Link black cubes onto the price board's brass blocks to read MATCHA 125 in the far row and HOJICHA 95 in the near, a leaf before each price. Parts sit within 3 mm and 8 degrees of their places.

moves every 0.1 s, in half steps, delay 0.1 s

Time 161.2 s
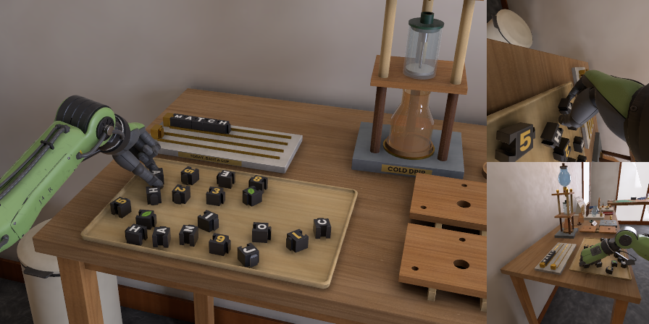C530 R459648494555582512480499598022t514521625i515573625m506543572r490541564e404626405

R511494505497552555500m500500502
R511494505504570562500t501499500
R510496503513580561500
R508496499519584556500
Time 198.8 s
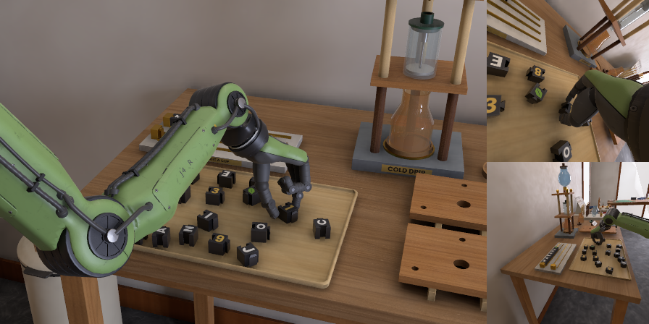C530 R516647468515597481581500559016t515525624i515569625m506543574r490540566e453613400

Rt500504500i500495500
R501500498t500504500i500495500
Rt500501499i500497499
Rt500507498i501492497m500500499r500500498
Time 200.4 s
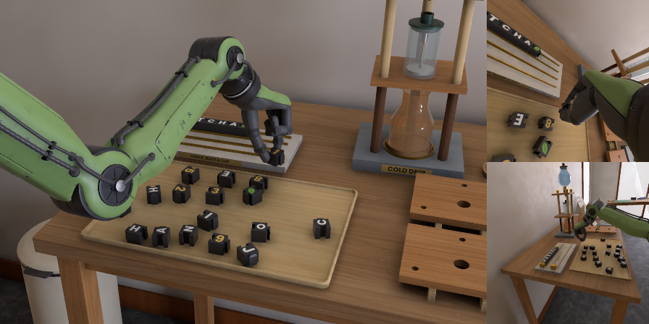C530 R511636498519597485559500580009t515530624i515563625m506544565r490541557e451608423

R477500607500472500500
R477500607501474498500m500501499r500501499
R480500599503478500500
R481502588502482501500
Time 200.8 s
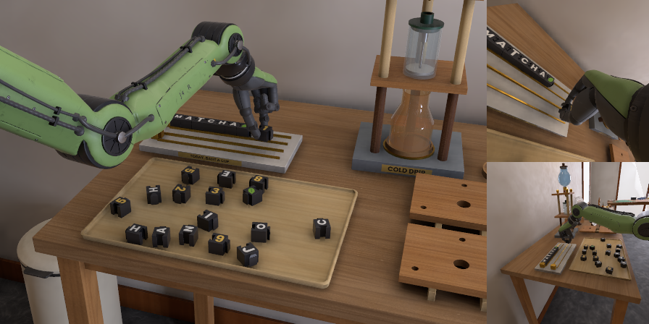C530 R506636521521597490542500591009t515530624i515563625m506544563r490542556e448599441

R484504570500486500500
R488508551501490498500
R494506528
R499502509
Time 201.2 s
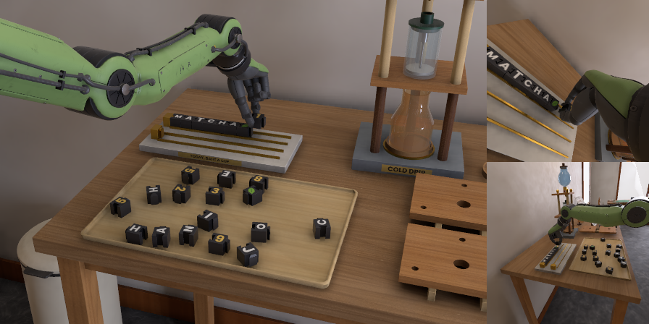C530 R504637535522597492533500594010t515530624i515563625m506545562r490543556e448587453

R500500500500500500500
hold
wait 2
R499504502
R499510502501498498500
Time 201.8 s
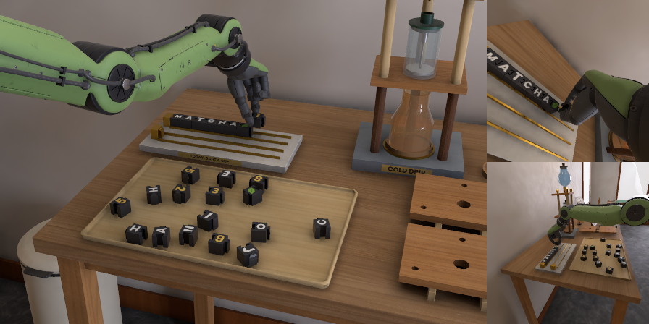C530 R504637535522597492533500594010t515530624i515563625m506545562r490543556e448585454

R499512502
R498512499
R498510499
R498510499
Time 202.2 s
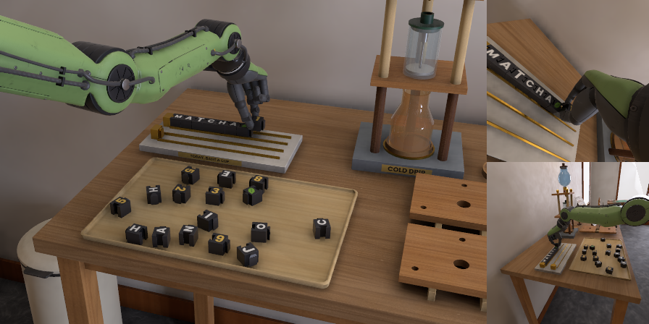C530 R504639535523597493532499595010t515530624i515563625m506545562r490543556e448585454

R500510500
R499510502
R499510502
R499510502
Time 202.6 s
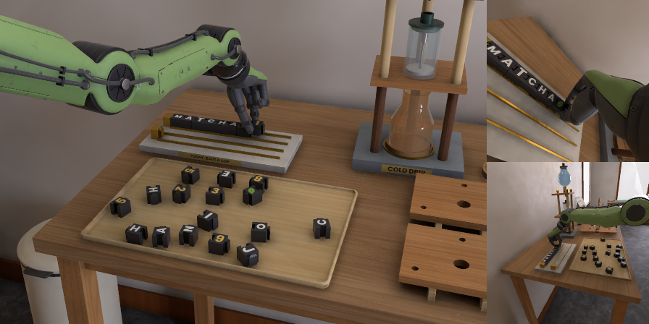C530 R504642535523597493532499595010t515530624i515563625m506545562r490543556e448585454

R500508500
R498508499498498499500
R498508499t500507498i501493498
R499504502500500500500t499500500i500500501
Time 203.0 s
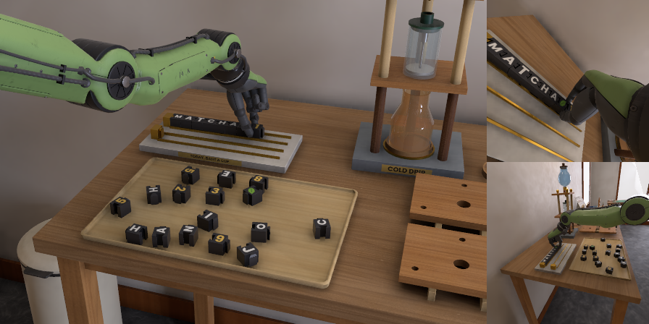C530 R503644535523597493531500595010t516530624i515563625m506545562r490543556e448584454

Rt500498500i500501500
Rt500497500i500503500
Rt501497500i500503499
Ri500503500
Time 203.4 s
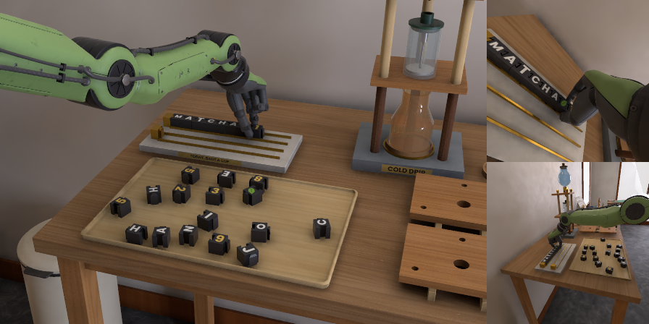C530 R503644535523597493531500595013t515527624i515565625m506545562r490543556e448584455

Rt500498500m500499504r500499503
Ri500502500m500498507r500499505
Rm500498508r500499505
Rt500499500i500501500m500500506r500499506
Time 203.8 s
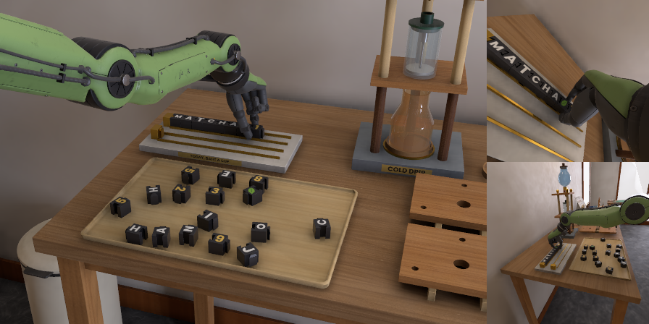C530 R503644535523597493531500595016t515525624i515568625m506544566r490542558e448584455

Rm500501504r500499505
Rm500500502r500499504
Rm500500502
R501488498m500500502
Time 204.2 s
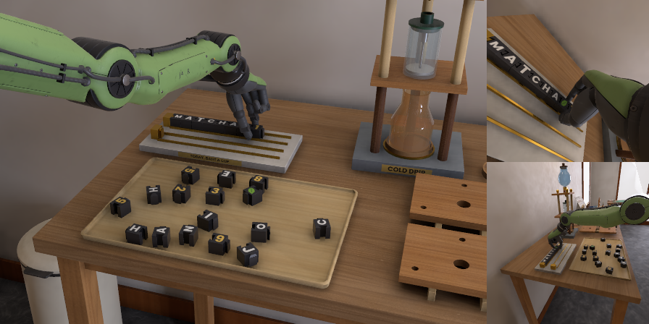C530 R503644535523597493531500595017t515524624i515570625m507543572r490541565e448584455

R500466497
R492458487t500496500i500504500
R480468466500502500500
R472480450
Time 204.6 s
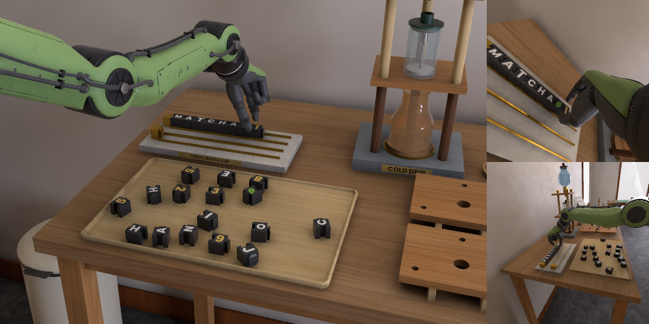C530 R503639534523597493531500595018t515523624i515570625m507543574r490540566e447588452

R468486442498502499500
R460492429
R453498414
R446500401500502497500
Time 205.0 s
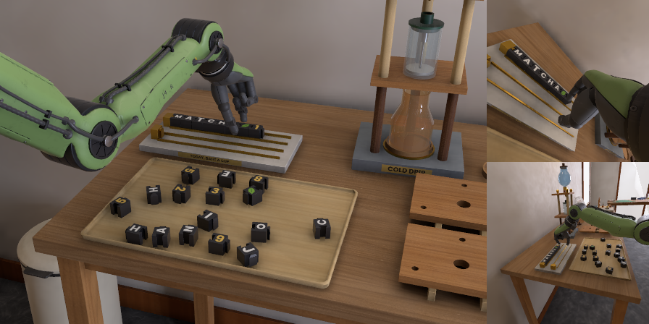C530 R496635522524597492533500595023t515520624i515574625m507543574r490540566e442603441

R440500395
R439500394498502499500
R442502396
R446508404497500498500
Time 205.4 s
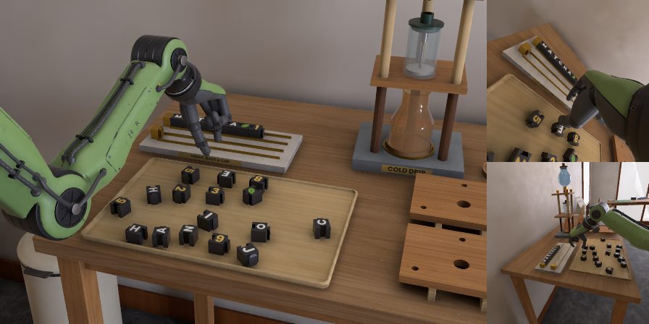C530 R483635500526596492534499594023t515520624i515574625m507543574r490540566e433618422

R452514416
R464524437
R478532459
R490524480
